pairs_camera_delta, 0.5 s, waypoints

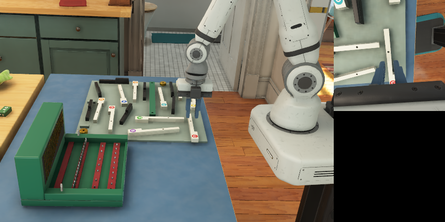R 85 10 1333, -5 89 46, 100 3 6, 18. Camera 1571, 5 -88 -47

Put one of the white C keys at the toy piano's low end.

position x=-3 y=+27 z=+13 rotation rx=+0.5 ry=+0.0 rz=+0.0
